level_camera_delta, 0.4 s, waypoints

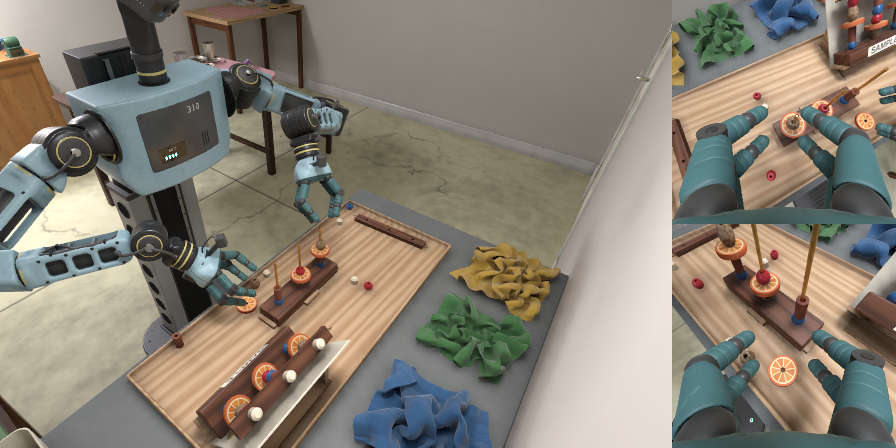R -184 654 591, 74 66 10, 13 0 -99, 58, tips 19 -38 131, 19 37 131, -19 36 131, -19 -37 131. L -16 556 724, 27 76 -59, -91 0 -42, 33, tips 19 25 131, 19 -25 131, -19 -25 131, -19 24 130. Base. Camera 736, 2 63 78, 100 -2 0

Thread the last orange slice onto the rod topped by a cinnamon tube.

R500512503499502499502t500499500i500501500m500502500r500498500 L533499593510489506499t500500500i500500500m500500500r500501500 B500500500
